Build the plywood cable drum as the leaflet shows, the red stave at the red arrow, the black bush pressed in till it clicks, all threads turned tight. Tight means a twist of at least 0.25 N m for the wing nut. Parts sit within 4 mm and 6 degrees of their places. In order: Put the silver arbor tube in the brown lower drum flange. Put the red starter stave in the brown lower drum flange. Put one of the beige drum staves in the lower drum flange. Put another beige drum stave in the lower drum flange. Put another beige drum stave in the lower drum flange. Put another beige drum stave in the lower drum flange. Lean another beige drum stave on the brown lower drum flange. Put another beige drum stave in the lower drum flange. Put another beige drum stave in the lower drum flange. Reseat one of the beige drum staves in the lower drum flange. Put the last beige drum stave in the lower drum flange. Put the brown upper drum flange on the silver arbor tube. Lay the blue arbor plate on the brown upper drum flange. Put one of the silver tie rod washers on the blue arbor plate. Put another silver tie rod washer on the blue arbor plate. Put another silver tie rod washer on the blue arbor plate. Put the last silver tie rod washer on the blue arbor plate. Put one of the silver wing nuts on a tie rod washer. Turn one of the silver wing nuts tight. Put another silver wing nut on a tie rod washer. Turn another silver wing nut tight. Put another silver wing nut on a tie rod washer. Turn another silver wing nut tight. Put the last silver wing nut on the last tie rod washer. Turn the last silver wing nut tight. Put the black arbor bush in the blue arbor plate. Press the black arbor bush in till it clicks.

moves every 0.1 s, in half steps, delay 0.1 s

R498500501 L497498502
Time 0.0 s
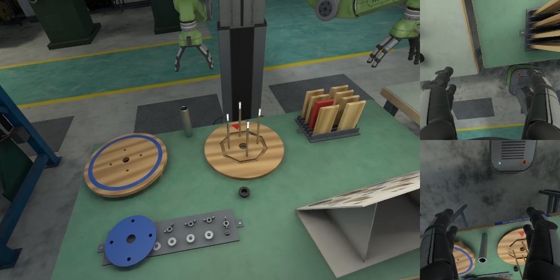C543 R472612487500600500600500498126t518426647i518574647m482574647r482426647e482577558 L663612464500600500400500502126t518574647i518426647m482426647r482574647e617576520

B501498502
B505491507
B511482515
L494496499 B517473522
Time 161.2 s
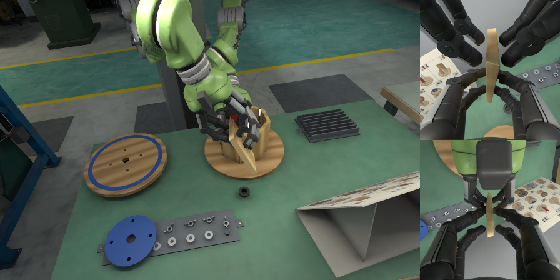C543 R504585350538592501592462495015t518485647i518516647m482516647r482484647e454555417 L511602354516552416407537505005t518511646i518489646m482489646r482510646e512570483

Rt500505500i500494500m500495500r500505500
Rt500502500i500497500m500497500r500502500
Rt500512495i500482492m500482492r500517492
Rt500523487i500468480m500468480r500532480
Rt500525485i500465477m500465477r500535477
Rt500523487i500468480m500468480r500532480
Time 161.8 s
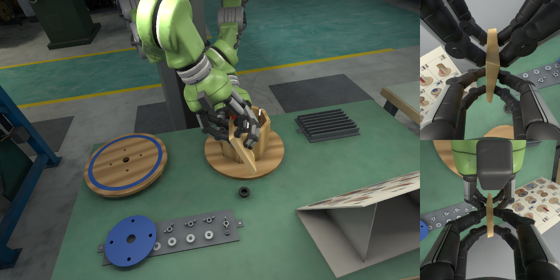C543 R504586350538592501592462495005t518490646i518511646m482511646r482490645e454555417 L511602354516552416407537505005t518511646i518489646m482489646r482510646e512570483

hold
Rt500523487i500467479m500467480r500533480
Rt500523486m500467479
hold
hold
Rt500524486i500465478m500466478r500534479
Rt500525485i500464476m500464477r500535477
R500496503m500464476r500536477
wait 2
Lt500490495i500517492m500515493r500485493
Lt500499500i500501500m500501500r500499500
Lt500501500i500499500m500499500r500501500
Lt500501500i500499500m500499500r500501500
Lt500502499i500499499m500499499r500501499
Lt500502500i500498500m500498500r500502500
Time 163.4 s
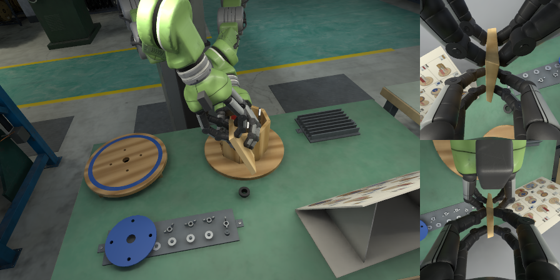C543 R504585350538592501592462495005t518490645i518511646m482511646r482490645e454555417 L511602354516552416407537505010t518513646i518487647m482486646r482513646e512570483

Lt500509500i500490500m500491500r500509500
Lt500514500i500486500m500486500r500515500
hold
Lt500506500m500493500
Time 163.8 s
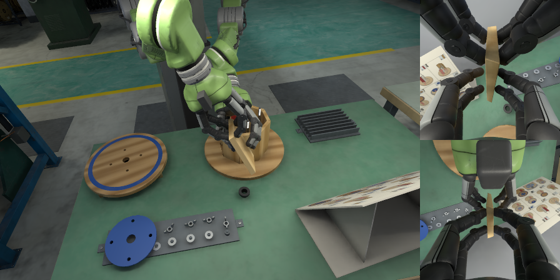C543 R504585350538592501592462495005t518490645i518511646m482511646r482490645e454555417 L511602354516552416407537505032t518524646i518476647m482476646r482523646e512570483

Lr500503500
hold
hold
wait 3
L497488520
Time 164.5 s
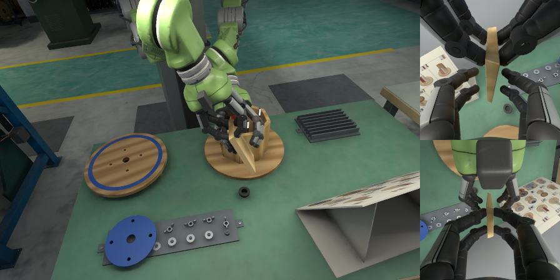C543 R504585350538592501592462495005t518490645i518511646m482511646r482490645e454555417 L511602354516552416407537505039t518528646i518472647m482472646r482528646e512570483

L493478538
L491468552
R499496506 L490462560
L490458566
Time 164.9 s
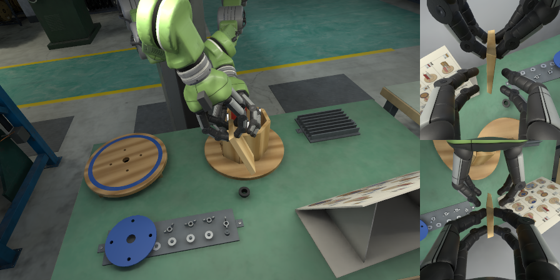C543 R504585350538592501592462495005t518490645i518511646m482511646r482490645e454555417 L509596363516551416407537505039t518528646i518472647m482472646r482528646e512571492

L491460564500498503500
L501470557501490514500
L515482549505482529500
L528490544507472542500
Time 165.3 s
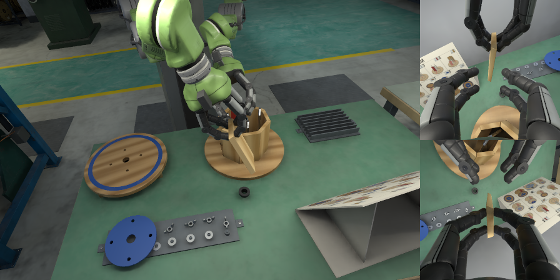C543 R504585350538592501592462495005t518490645i518511646m482511646r482490645e454555417 L509590375515554417404527500039t518528646i518472647m482472646r482528646e514571502

R498500504500498500500 L537496539510464553500
R492506519 L541500534512460556500
R481516534498496501500 L541502531514458555500
R471528555496494505500 L540504530516456551500
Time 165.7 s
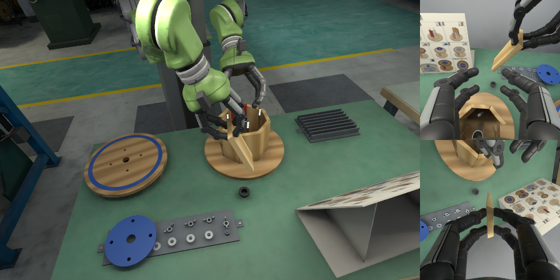C543 R502587354538592502592462497005t518490645i518511646m482511646r482490645e452559420 L517591382513566426404490474039t518528646i518472647m482472646r482528646e516570503

R464536568496492508500 L542502529517452550500
R460540576497492512500 L541504527518452547500
R458542580498492517500 L539506525519450546500
R459544581499490521500 L541506524520448543500
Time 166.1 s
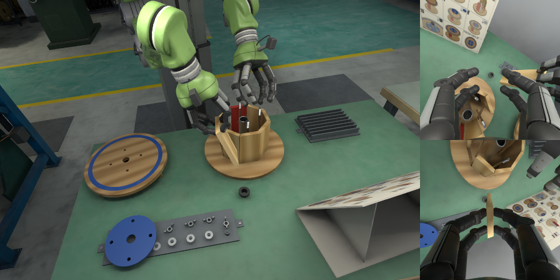C543 R494596368530595500595470503005t518490645i518511646m482511646r482490645e448569433 L526593388511579440427465441039t518528646i518472647m482472646r482528646e518567499

R460546583498490524500 L543504523520448540500
R464546585499490526500 L543506523522446536500
R467546585499492526500 L541506524523444533500
R474546588498492524500 L539506525523442533500
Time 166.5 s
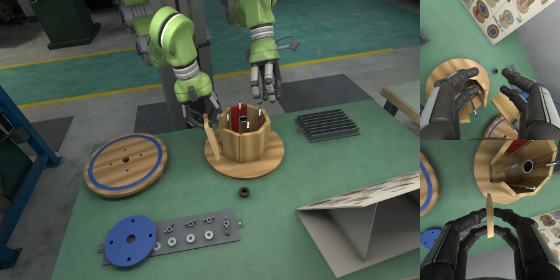C543 R485605385514599500599486509005t518490645i518511646m482511646r482490645e445575449 L534594392508590457467462414039t518528646i518472647m482472646r482528646e521563492

R482544589499492521500 L540506523522440529500
R497542582500494517500 L540506523522440526500
R510536570502496513500 L541508524523440523500
R529528548502496509500i500463475r500535478 L543510523522438519500
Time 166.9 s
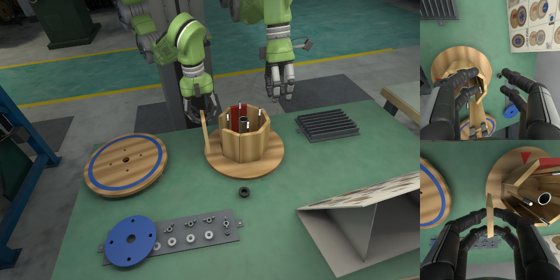C543 R484614402502600499599498514005t518490645i518511646m482511646r482490645e442579462 L543596398504597475515475404039t518528646i518472647m482472646r482528646e526558486

R543520530 L543508523520436517500
R548514517 L543508523521434514500
R540508510 L543508523518434511500
R525502506 L541508524516434508500
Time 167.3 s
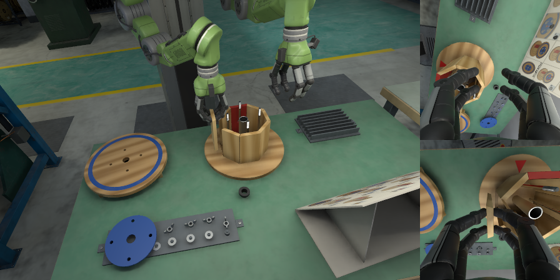C543 R493618406500600500599500515005t518490645i518511646m482511646r482490645e446581462 L552599402501600491560492420039t518528646i518472647m482472646r482528646e530555480

R511500504 L541506527512434506500
L539506528511436504500
L537508525508440501500
L530506520506452501500
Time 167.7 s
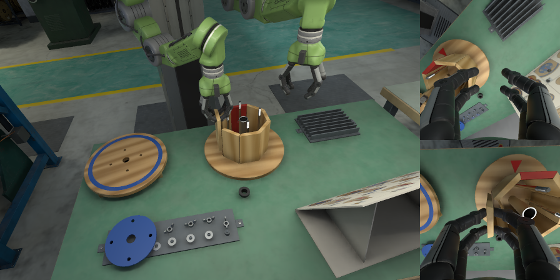C543 R495618406500600500599500515005t518490645i518511646m482511646r482490645e447581461 L561600408500600499590500456039t518528646i518472647m482472646r482528646e534555479

L521504514503464500500
L512502509500478500500
L506500505500490500500
L501500504
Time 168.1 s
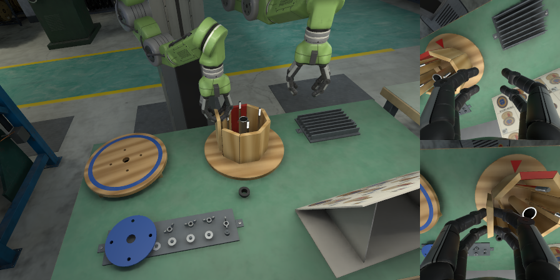C543 R495618406500600500599500515005t518490645i518511646m482511646r482490645e447581461 L564601409499600500596501473039t518528646i518472647m482472646r482528646e536556479

hold
hold
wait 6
R498500501 L497498502
hold
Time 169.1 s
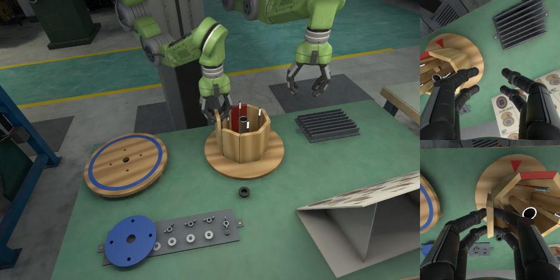C543 R495618406500600500599500515005t518490645i518511646m482511646r482490645e447581461 L564601410499600500596501473039t518528646i518472647m482472646r482528646e536556479

hold
hold
R506510501
R514524502503500500500e510506493
R515528504e509504496
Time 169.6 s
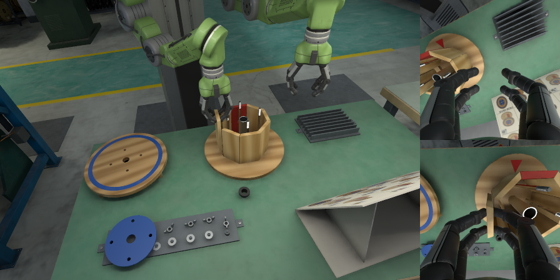C543 R496620406500600500599500515005t518490645i518511646m482511646r482490645e448582461 L564601410500600500596501473039t518528646i518472647m482472646r482528646e536556479

R512526503
R505524504
R500522503
R498514501
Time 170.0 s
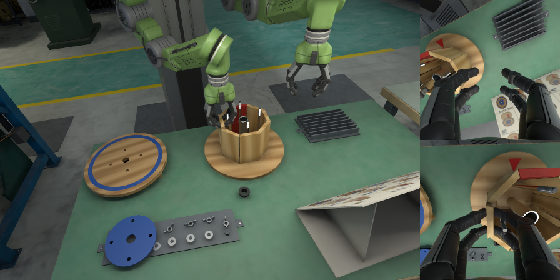C543 R498626406500600501599500515005t518490645i518511646m482511646r482490645e448584461 L564601410499600500596501473039t518528646i518472647m482472646r482528646e536556479

hold
hold
hold
Rt500513494i500479490m500480490r500519491
Rt500499500i500499500m500499500r500501500
